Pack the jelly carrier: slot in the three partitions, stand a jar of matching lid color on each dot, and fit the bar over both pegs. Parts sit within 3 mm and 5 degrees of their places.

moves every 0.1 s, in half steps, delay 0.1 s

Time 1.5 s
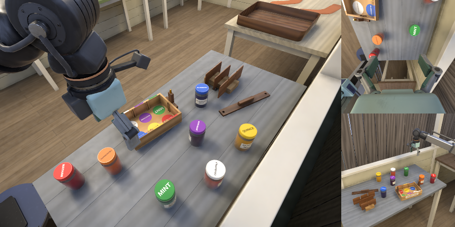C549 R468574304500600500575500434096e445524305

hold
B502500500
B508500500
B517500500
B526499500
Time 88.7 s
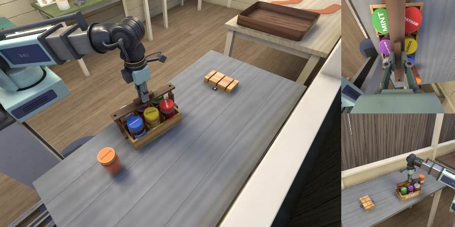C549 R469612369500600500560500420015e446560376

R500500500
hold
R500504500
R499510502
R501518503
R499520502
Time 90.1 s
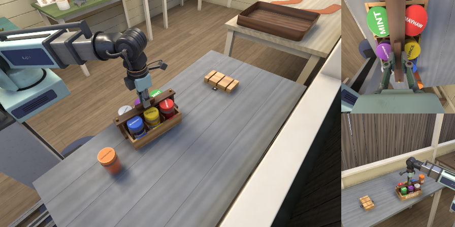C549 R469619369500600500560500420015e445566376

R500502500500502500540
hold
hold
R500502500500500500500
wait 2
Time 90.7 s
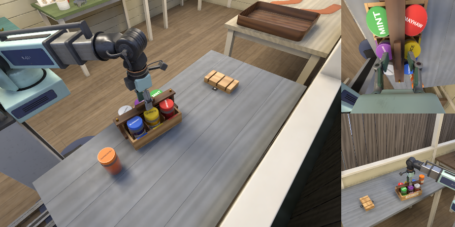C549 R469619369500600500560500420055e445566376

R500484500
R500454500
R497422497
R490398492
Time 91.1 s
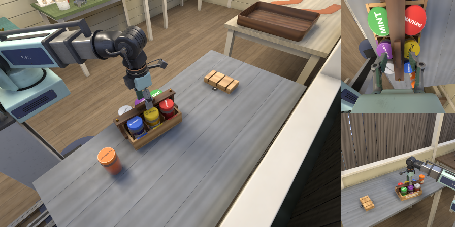C549 R469615369500600500560500420055e445561376

R475394481
R456400468
R439422456
R432450451
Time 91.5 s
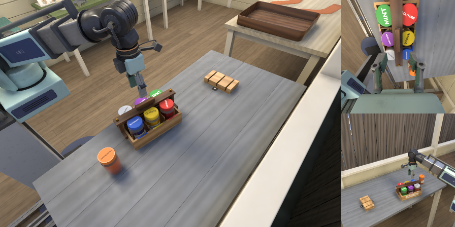C549 R464596365500600500560500420055e440546372

R442476459
R466492476
hold
hold
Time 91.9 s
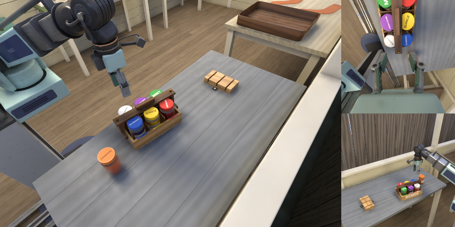C549 R455592359500600500560500420055e433544368

hold
hold
hold
hold
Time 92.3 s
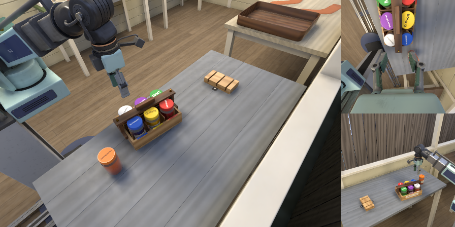C549 R455592359500600500560500420055e434544368

hold
hold
hold
hold
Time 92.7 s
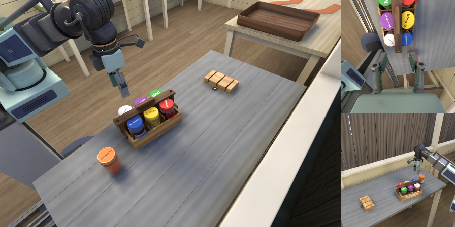C549 R455592359500600500560500420055e434544368

done
